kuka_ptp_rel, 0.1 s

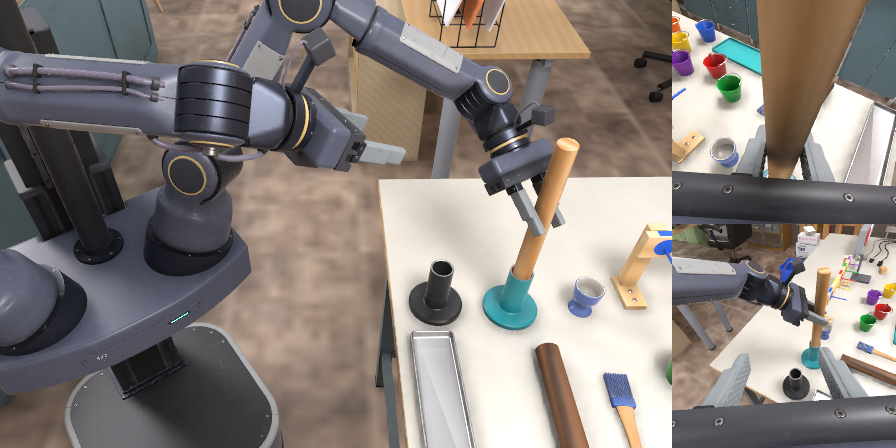R joints -64 40 -20 67 47 48 121, 386 311 418, 6 86 -50, 100 -7 0, 69. L joints 36 17 -16 85 58 46 84, 511 556 230, 81 -8 -57, -10 -99 -1, 30. Torso joints 468. Camera 814 -56 825, -58 42 -70, 58 81 0

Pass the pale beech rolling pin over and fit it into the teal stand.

L: PTP_REL {A1 1.08, A2 1.36, A3 0.65, A4 0.92, A5 2.29, A6 -0.80, A7 -3.17}
L: GRIP(0.4)
